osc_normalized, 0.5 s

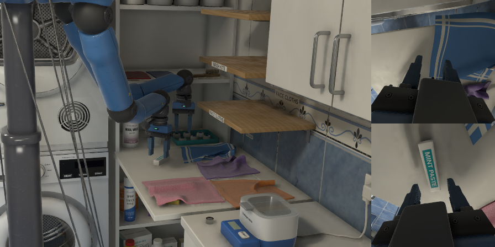R 411 163 47, 0 0 -100, 72 -70 0, 57. L 563 299 103, 0 0 -100, 94 -34 0, 44. Base. Camera -193 -1688 677, 35 90 -25, 94 -35 3

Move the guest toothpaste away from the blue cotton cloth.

[-0.006, -0.004, -0.076, 0.012, 0.000, 0.000, -0.13, 0.000, 0.000, 0.000, 0.000, 0.000, 0.000, 0.05, 0.000, 0.000, 0.000]
